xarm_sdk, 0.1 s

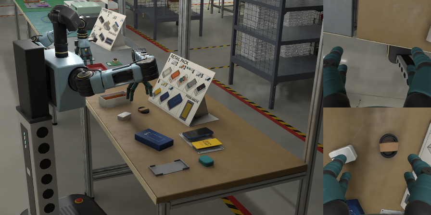R 435 -72 105, 0 0 -100, 100 2 0, 104, tips 19 -60 131, 19 60 131, -19 60 131, -19 -60 131. L 330 389 197, 0 0 -100, 0 -100 0, 112, tips 19 66 131, 19 -66 131, -19 -66 131, -19 66 131. Base. Camera -715 -2029 962, 51 77 -38, 84 -55 1
right.set_servo_cartesian([435.2, -71.6, 105.1, 179.8, 0.1, 91.2])
right.set_gripper_position(795)
right.move_thumb(18.6, -60.3, 131.5)
right.move_index(18.6, 60.4, 131.4)
right.move_middle(-18.6, 60.2, 131.2)
right.move_ring(-18.6, -60.0, 131.4)
left.set_servo_cartesian([329.9, 388.6, 196.9, 179.8, 0.1, 0.0])
left.set_gripper_position(850)
left.move_thumb(18.6, 66.0, 131.1)
left.move_index(18.6, -66.1, 131.0)
left.move_middle(-18.6, -66.1, 131.0)
left.move_ring(-18.6, 66.0, 131.1)
base.move(0.0, 0.0, 0.0)

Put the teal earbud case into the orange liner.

right.set_servo_cartesian([435.6, -88.5, 104.6, 179.8, 0.1, 86.7])
right.set_gripper_position(794)
right.move_thumb(18.6, -60.2, 131.5)
right.move_index(18.6, 60.3, 131.5)
right.move_middle(-18.6, 60.2, 131.3)
right.move_ring(-18.6, -59.9, 131.5)
left.set_servo_cartesian([330.4, 386.5, 197.6, 179.9, 0.1, 0.0])
base.move(0.0, -0.2, 0.0)
